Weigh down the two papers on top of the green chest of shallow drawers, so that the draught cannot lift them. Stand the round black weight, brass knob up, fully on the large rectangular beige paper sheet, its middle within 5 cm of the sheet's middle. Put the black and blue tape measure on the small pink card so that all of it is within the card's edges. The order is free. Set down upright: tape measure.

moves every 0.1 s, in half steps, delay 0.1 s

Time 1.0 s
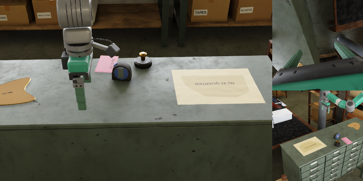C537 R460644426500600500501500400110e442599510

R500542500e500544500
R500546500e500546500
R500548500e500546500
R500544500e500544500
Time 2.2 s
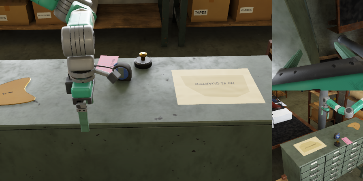C537 R460661426500600500501500400110e443615510

R505502522500502500470
R511504548500504500500
R519506578500504500500e502498574
R523506593500506500500e506484591
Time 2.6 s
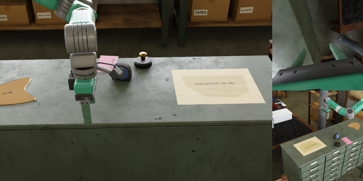C537 R462661435500600500499500400080e442616518

R527506603500506500500e497488596
R526506606501506502500e485500594
R525508604501506502500e478504589
R525506604e476502586
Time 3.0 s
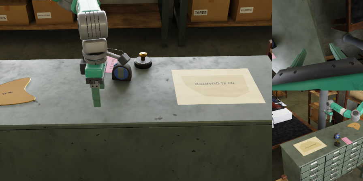C537 R467662456500600500495500400080e440615537

R525506607500506500500e470500585
R525506604500506500500e466498581
R525508604501506502500e467496575
R525508604503506500500e465494571
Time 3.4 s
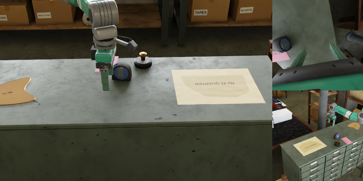C537 R472664475500600499492499400080e435615551

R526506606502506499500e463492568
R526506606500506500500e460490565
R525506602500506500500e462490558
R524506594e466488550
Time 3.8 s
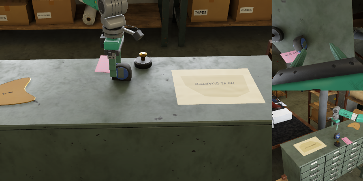C537 R478665499500600500487500401080e426613568

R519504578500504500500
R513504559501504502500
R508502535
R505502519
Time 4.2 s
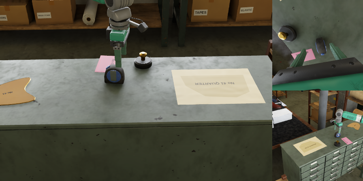C537 R481666512499600500484500401080e421612574

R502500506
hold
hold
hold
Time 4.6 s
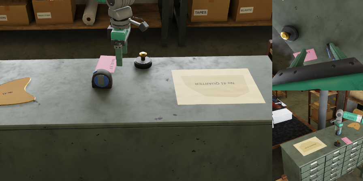C537 R481666512500600500484500401080e421612574

R480500485500498500500
R459500469499494498500
R436500455499490498500
R426500450500490500500e488522495
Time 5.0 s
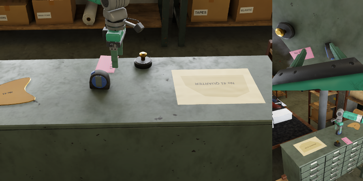C537 R474666507500600500488500401080e419615574

R432500453500492500500
R448500463500494500500
R469500479
R484500487
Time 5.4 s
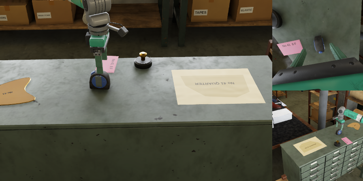C537 R463666499501600500493500400080e417618573

hold
hold
hold
R494528502501498502500
